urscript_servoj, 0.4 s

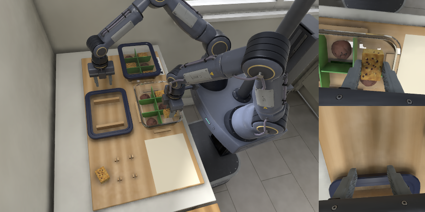R joints 18 51 20 73 -40 62 -69, 578 -282 68, 0 0 -100, -99 10 0, 52. L joints -37 40 2 113 -25 42 54, 340 -18 99, 0 0 -100, 10 99 0, 35. Torso joints 495. Base. Camera 639 430 877, -27 -51 -81, -93 35 10
servoj([0.3209, 0.8911, 0.3420, 1.2707, -0.7062, 1.0891, -1.2115]) # right
rq_move(134) # right
servoj([-0.6473, 0.7029, 0.0385, 1.9765, -0.4418, 0.7378, 0.9488]) # left
rq_move(174) # left
set_torso([0.495])
set_base([0.000, 0.000, 0.0000])

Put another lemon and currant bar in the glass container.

servoj([-0.6609, 0.8202, -0.0159, 1.9965, -0.4935, 0.5973, 0.9943]) # left
rq_move(178) # left
set_base([0.000, 0.000, 0.0001])
